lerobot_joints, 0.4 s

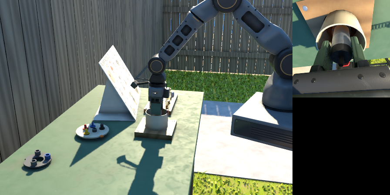R joints -24 41 101 0 37 2, 488 189 95, 1 1 -100, 37 -93 0, 38. Torso joints 565. Base. Camera -125 1165 561, 53 -78 -34, -83 -56 0
{"j1.pos": -23.8, "j2.pos": 41.0, "j3.pos": 101.1, "j4.pos": 0.3, "j5.pos": 37.4, "j6.pos": 2.1, "grip.pos": 40, "t1.pos": 565.3, "forward.pos": 0.0, "left.pos": 0.0, "turn_left.pos": 0.0}

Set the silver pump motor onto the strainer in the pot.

{"j1.pos": -23.7, "j2.pos": 40.5, "j3.pos": 101.7, "j4.pos": 0.4, "j5.pos": 37.2, "j6.pos": 2.0, "grip.pos": 56, "t1.pos": 564.8, "forward.pos": 0.0, "left.pos": 0.0, "turn_left.pos": 0.0}
